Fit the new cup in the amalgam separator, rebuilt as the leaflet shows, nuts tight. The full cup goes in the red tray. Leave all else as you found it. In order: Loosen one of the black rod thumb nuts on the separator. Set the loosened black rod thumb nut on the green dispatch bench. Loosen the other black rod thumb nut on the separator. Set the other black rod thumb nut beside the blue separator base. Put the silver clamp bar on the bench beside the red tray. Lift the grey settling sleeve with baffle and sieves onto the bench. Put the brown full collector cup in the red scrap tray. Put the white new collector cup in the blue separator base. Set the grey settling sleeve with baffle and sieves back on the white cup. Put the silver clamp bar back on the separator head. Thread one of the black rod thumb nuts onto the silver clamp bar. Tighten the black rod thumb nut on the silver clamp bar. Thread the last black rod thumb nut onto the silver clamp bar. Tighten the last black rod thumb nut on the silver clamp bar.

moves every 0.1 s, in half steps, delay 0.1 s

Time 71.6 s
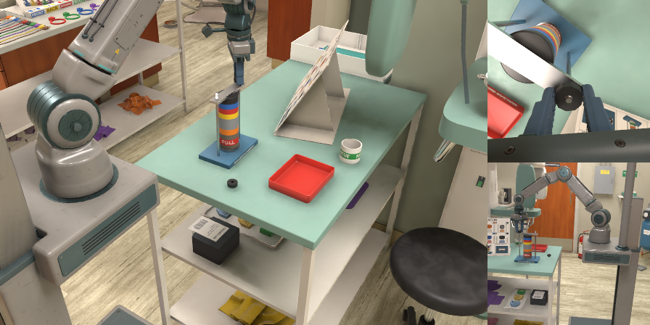C535 R499653570500600500483500599028e466551501

hold
R500502500500546500510
R500504500500592500509
R500504500500612500500
R500500500500614500500
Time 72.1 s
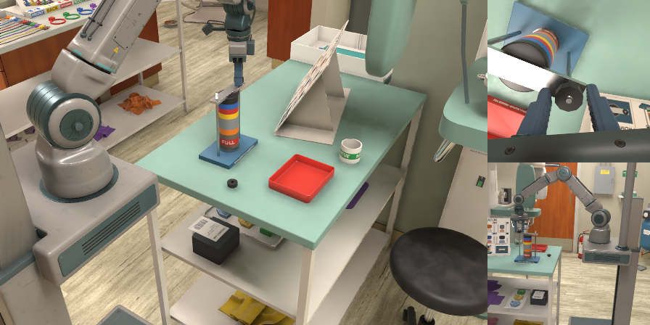C535 R499654570500600500515500599037e464550503

R500498500500616500500
R500500500500616500500
R500500500500614500500
R500500500500614500500
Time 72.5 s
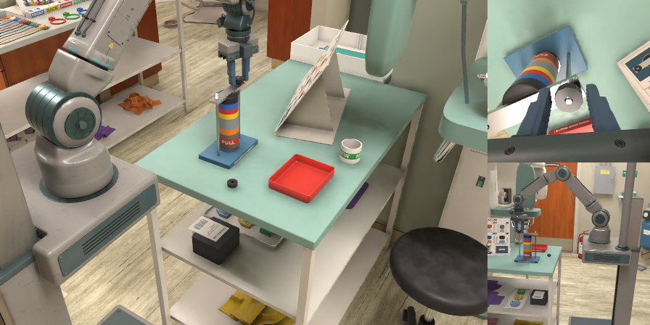C535 R499654570500600500589500545037e457549509

R500500500500614500500
R500500500500614500500
R500500500500614500500
R500500500500614500500
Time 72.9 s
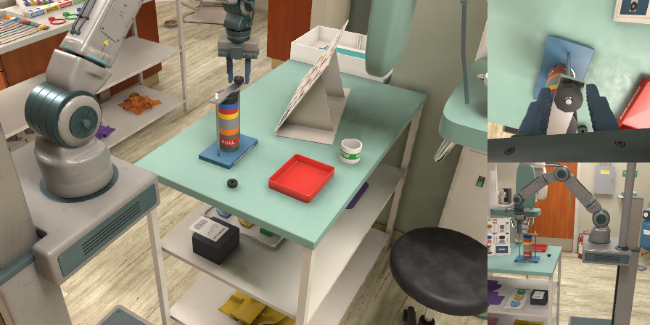C535 R499654570500600500593500464037e451550513

R500500500500614500500
R500500500500614500500
R499498498500614500500
R499500498500616500500
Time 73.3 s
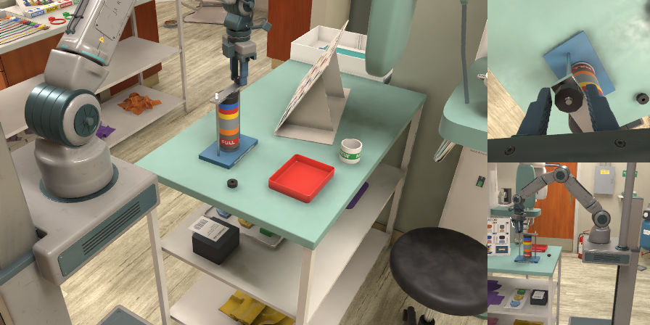C535 R499654570499600500535500406037e446551517

R500500500500616500500
R500500500500614500500e466512528
R500500500500614500500
R498500501500614500500
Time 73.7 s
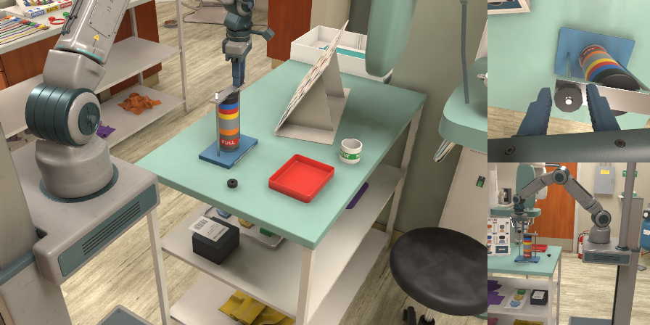C535 R499654570499600500453500412037e439553522

R500500500499614498500
R500500500499614498500
R499500498500614500500
R502500499500614500500
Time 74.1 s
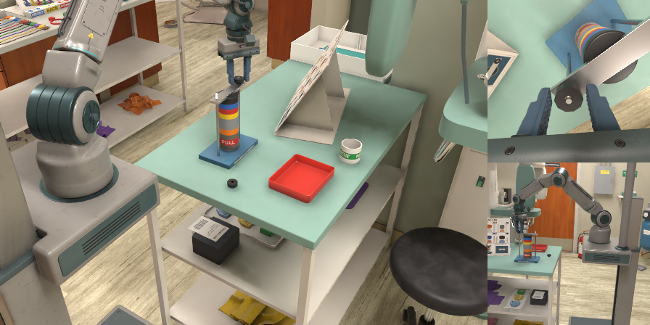C535 R499654570500600500403500476037e433556527

R502500499500614500500
R500500500500608500480
R498500501500568500500
R500500500500526500500
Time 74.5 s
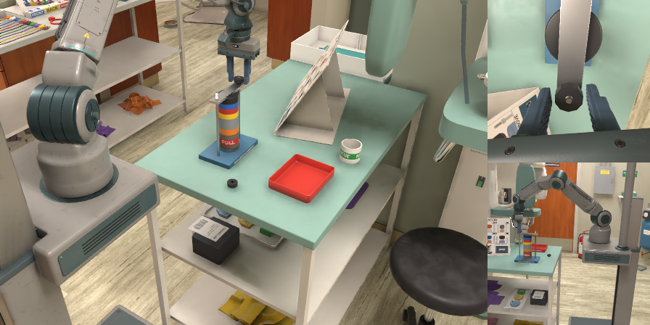C535 R499654570500600500415500552029e429560531

hold
R500500500499492498500
R500500500500452500500
R500500500500408500500
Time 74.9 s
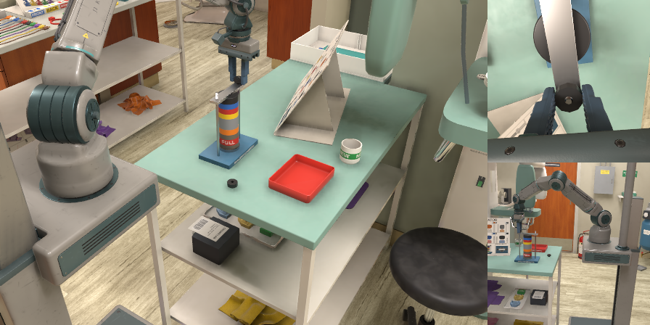C535 R499654570500600500414500551028e430559530

R500500500500386500500
R500500500500384500500
R500500500500384500500
R500500500500382500500
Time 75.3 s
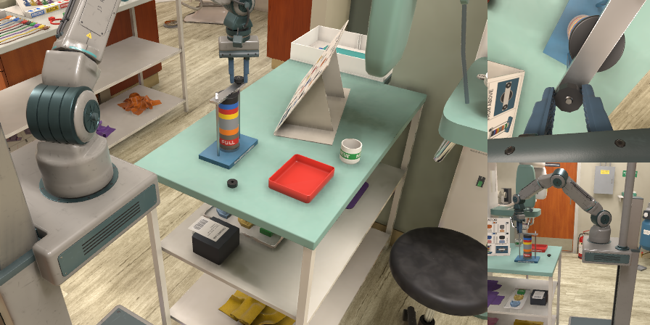C535 R499653570500600500404500473028e436555525

R500500500500382500500
R500500500500384500500e524488479
R500500500501384502500
R500500500498382501500
